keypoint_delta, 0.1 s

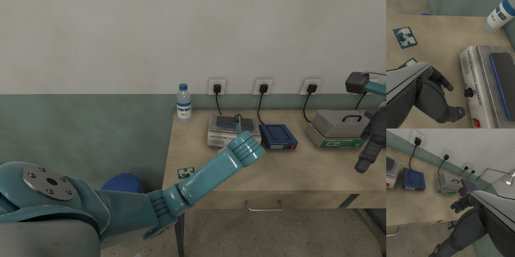R 334 227 236, 0 100 0, 70 0 71, 96, tips 15 -12 123, 21 106 124, 4 106 125. L 161 435 450, 59 46 66, 71 -69 -15, 26, tips 15 -19 124, 15 -75 125, 6 -44 74. Camera 495, 0 60 80, 100 0 0

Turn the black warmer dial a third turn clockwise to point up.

R500500500 L502503501501494505496502503t500500500i500500500m500500500
